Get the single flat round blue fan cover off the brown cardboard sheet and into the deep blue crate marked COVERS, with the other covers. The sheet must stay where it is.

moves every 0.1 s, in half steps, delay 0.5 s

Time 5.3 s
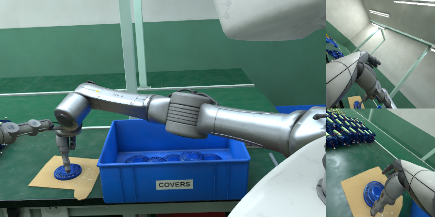C522 R413639477487599496465499594073t509490633i517612634m507547580r490543571e512582425 L439550369539496592587534465104t509510633i525388635m506387635r489387631e429641284

hold
hold
hold
hold
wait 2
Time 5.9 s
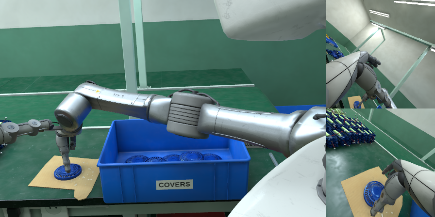C522 R414639477486599496465499594073t509490633i517612634m507547580r490543571e513582426 L439550369539496592587534465104t509510633i525388635m506387635r489387631e429641284

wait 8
R504500498
R504504498
R504506498
R507508498
R507508498500498500500
R506508499
R504508498
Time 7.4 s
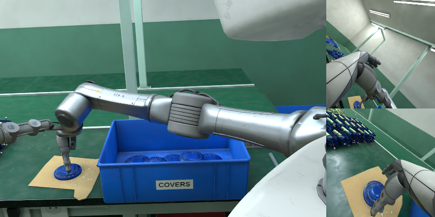C522 R414639477486599496465499594073t509490633i517612634m507547580r490543571e513582426 L439550369539496592587534465104t509510633i525388635m506387635r489387631e429641284

R504510498
R504510498
R504508498
R505508496
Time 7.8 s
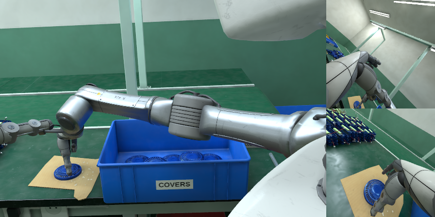C522 R414641477487599496464499593073t509490633i517612634m507547580r490543571e513584426 L439550369539496592587534465104t509510633i525388635m506387635r489387631e429641284

R504508498
R504508498
R504508498
R504508498
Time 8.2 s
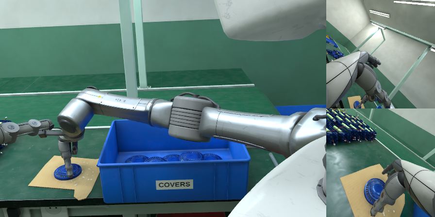C522 R414644477487599496464499593073t509490633i517612634m507547580r490543571e513585426 L439550369539496592587534465104t509510633i525388635m506387635r489387631e429641284

R503508500
R504508498
R504508498
R504510498
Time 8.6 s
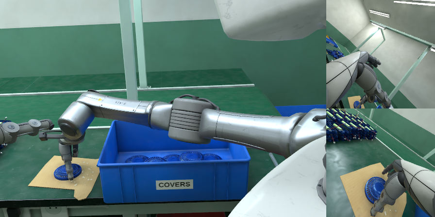C522 R414646477487599496464499593073t509490633i517612634m507547580r490543571e513586425 L439550369539496592587534465104t509510633i525388635m506387635r489387631e429641284

R504512498
R504498498
hold
hold
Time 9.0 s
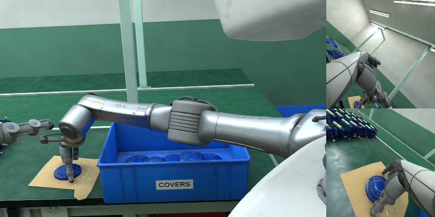C522 R414648477487599496464499593073t509490633i517612634m507547580r490543571e513586425 L439550369539496592587534465104t509510633i525388635m506387635r489387631e429641284

hold
hold
hold
Rt501506501i500491502
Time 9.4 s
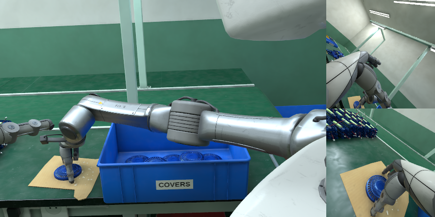C522 R414648477487599495464500593073t509490633i517613634m507547580r490543571e512586425 L439550369539496592587534465104t509510633i525388635m506387635r489387631e429641284

Rt501509501i499489502
Rt502512501
Rt502512501i500494500
Rt501507501i500495500
Rt501507501i500496500
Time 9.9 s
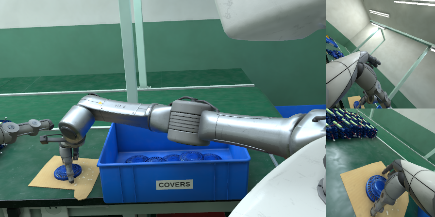C522 R414648477487599495464500593072t509490633i517611634m507547580r490543571e512586425 L439550369539496592587534465104t509510633i525388635m506387635r489387631e429641284

Ri500496501m500500499
Rt500510501i500494501m500500497r500500497
Rt500509501m500500496
Rt500509501r500500497
